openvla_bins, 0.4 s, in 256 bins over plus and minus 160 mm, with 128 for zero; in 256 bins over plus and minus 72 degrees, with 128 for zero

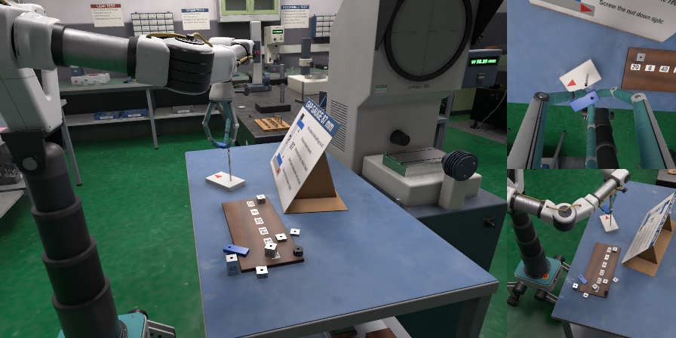R -99 -82 1086, -1 93 36, -23 35 -91, 24, tips 0 -18 199, 15 9 198, -17 9 199. Base. Camera 498, -3 -92 -38

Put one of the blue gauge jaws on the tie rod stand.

135 126 137 129 126 128 13 128 128 128 128 128 128 128 128 128 128 128 128
